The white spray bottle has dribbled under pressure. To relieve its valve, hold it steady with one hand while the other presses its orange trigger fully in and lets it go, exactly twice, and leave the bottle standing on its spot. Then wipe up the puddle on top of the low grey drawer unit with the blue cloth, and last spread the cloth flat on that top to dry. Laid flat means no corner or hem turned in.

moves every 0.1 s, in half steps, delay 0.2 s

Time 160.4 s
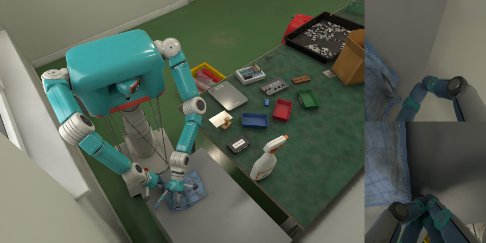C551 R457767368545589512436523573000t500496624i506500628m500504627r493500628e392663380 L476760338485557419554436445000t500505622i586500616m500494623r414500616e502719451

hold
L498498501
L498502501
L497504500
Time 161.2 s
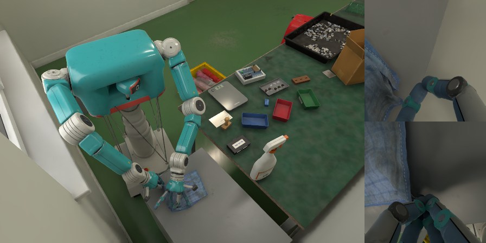C551 R457767368545589512436523573000t500496624i506500628m500504627r493500628e392663380 L475761337485557419553436445000t500503622i588500616m500495622r413500616e500719450

R500498500 Li494500503r506500503
Lt500476480r506500503
L500506500i494500503r505500503
L502504496i494500503r505500502
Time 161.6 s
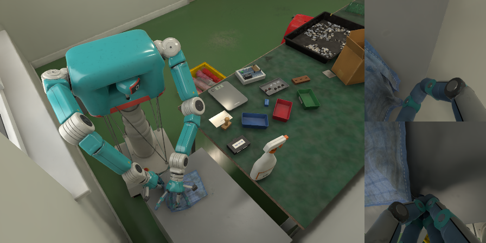C551 R457767368545589512436523573000t500496624i506500628m500504627r493500628e392663380 L475761337486558419553436445000t500502621i586500616m500495622r419500619e500719450

L505504489t500476481m500536466r504500502
L506504484
L506504481i497500502m500537465
L509504481i497500502
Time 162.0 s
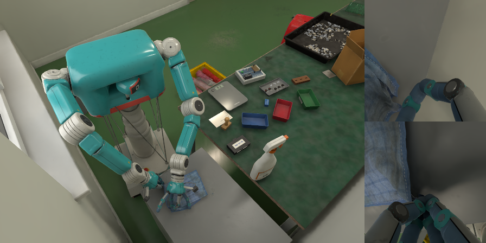C551 R457767368545589512436523573000t500496624i506500628m500504627r493500628e392663380 L476761335486558419553436445000t500500621i581500618m500494623r424500621e499717448

L510506480t500477480i497500502r501500500
L510506480i497500502m500537464
L510506483i496500502
L510504486
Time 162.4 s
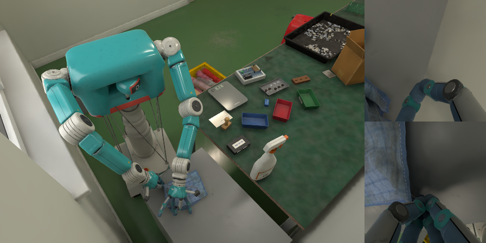C551 R457767368545589512436523573000t500496624i506500628m500504627r493500628e392663380 L478761330486558419553436445000t500500621i578500620m500494623r425500622e496712443

L507504490
L503504493t500481485i495500502m500532472r504500502
Lt500488490i494500502m500524481r506500502
Lt500494495i494500502m500515490r506500502
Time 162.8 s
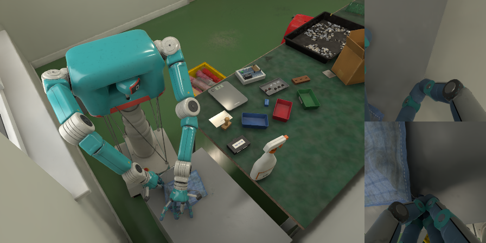C551 R457767368545589512436523573000t500496624i506500628m500504627r493500628e392663380 L480761327486558419553436445000t500500621i574500622m500494623r426500622e492708439

L498502504t500501499i495500502m500504497r505500502
Lt500500499i503500499m500503498r496500499
Lt500500499i509500497r490500496
Li511500495r487500495
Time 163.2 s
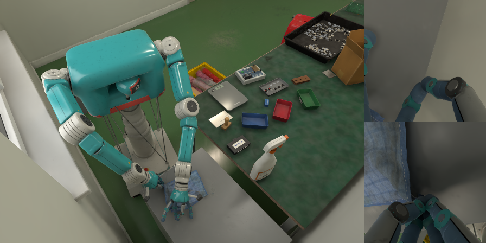C551 R457767368545589512436523573000t500496624i506500628m500504627r493500628e392663380 L480762327486558419553436445000t500504622i571500623m500494623r430500624e492708438

Li512500494r489500495
Li512500494r493500496
Lt500498499r496500497
Li511500494r497500498
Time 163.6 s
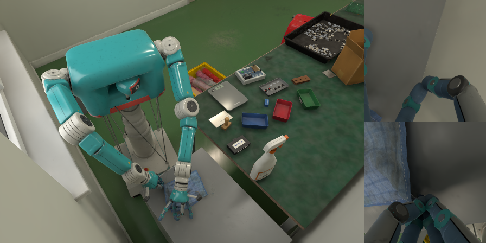C551 R457767368545589512436523573000t500496624i506500628m500504627r493500628e392663380 L479761326485557419553435445000t500505622i575500622m500494623r417500618e492708439

hold
hold
Li510500495
hold
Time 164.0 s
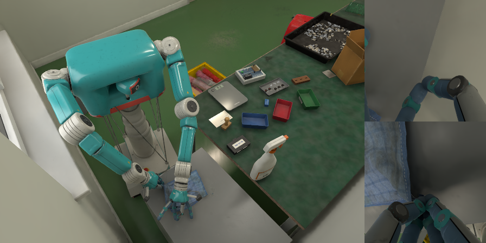C551 R457767368545589512436523573000t500496624i506500628m500504627r493500628e392663380 L479761327485557419553435445000t500505622i577500621m500494623r414500616e492708439

hold
hold
hold
hold
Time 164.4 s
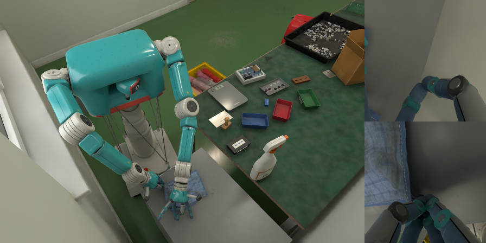C551 R457767368545589512436523573000t500496624i506500628m500504627r493500628e392663380 L479761327485557419553435445000t500505622i577500621m500494623r414500616e492708439

hold
hold
L501498512
L497490520501500504500
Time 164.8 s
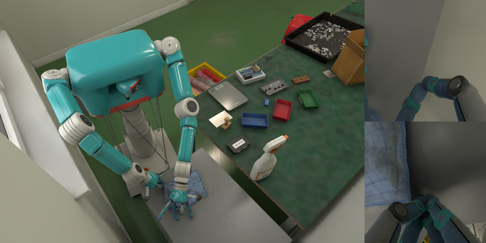C551 R457767368545589512436523573000t500496624i506500628m500504627r493500628e392663380 L479761327485557419553435445000t500505622i577500621m500494623r414500616e492708439

L492484530m500504498
L485480538501500504500
L483486542
L483494539
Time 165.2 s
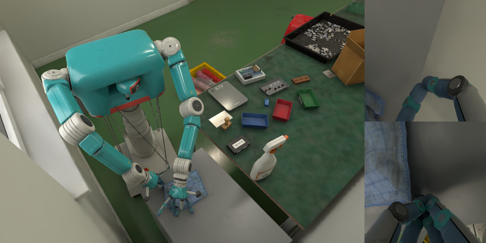C551 R457767368545589512436523573000t500496624i506500628m500504627r493500628e392663380 L477759333484557420554437444000t500505622i586500617m500494623r414500616e500714445

L488504528
L493510515t500497499
L496510505
L497508502t500493496i501500499m500511494r499500499
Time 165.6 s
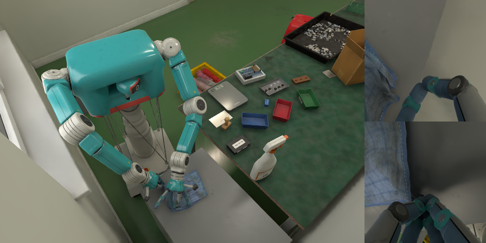C551 R457767368545589512436523573000t500496624i506500628m500504627r493500628e392663380 L475760338484557420554437444000t500505622i586500616m500494623r414500616e502719451

L498504501t500483488i500500499m500525481r500500499
Lt500475480i497500502m500535467r503500502
Lt500475480i495500503m500535466r505500503
hold
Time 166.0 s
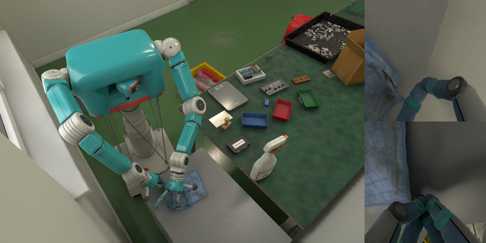C551 R457767368545589512436523573000t500496624i506500628m500504627r493500628e392663380 L475761338484557420554437444000t500502621i586500616m500495622r415500616e501719451

Li494500503r506500503
Lt500477481i494500503m500536465r506500503
Li494500503m500537465
Lr503500502
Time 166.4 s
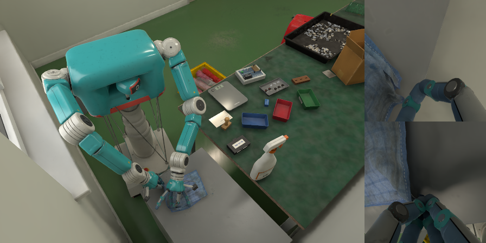C551 R457767368545589512436523573000t500496624i506500628m500504627r493500628e392663380 L475761338485558420554437444000t500500620i583500618m500494623r421500620e501719451

L497502502m500537464r502500501
L497504502t500478482
L498506501m500538463
hold
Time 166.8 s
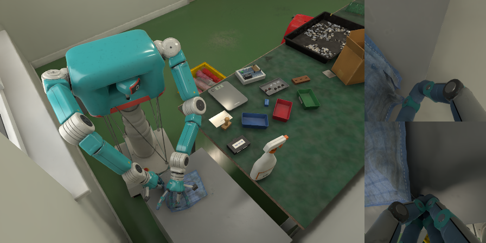C551 R457767368545589512436523573000t500496624i506500628m500504627r493500628e392663380 L475761338485557420554436444000t500499620i581500618m500493624r424500622e501719451

Li497500502
L498506501t500478481
Li497500502
L498508501i496500502
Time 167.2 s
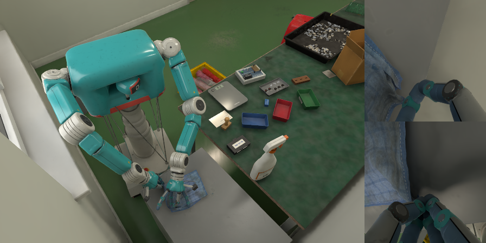C551 R457767368545589512436523573000t500496624i506500628m500504627r493500628e392663380 L475761338485558420553436444000t500499620i581500619m500493624r425500622e501719451

Li495500502
hold
Li496500502
L496506501i497500502
